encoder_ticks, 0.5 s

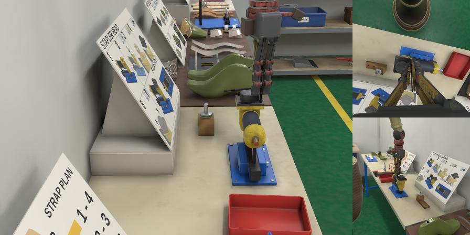R joints -15 14 42 103 0 21 -1, 474 116 990, 1 0 -100, -28 96 0, 3. Torso joints 398. Base. Camera 583 1171 1355, 8 -92 -39, -100 -7 -3
1882,2202,2526,3219,2043,2283,2033,3,398,0,0,2048

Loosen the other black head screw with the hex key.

1876,2196,2529,3226,2046,2276,1238,0,398,0,0,2048
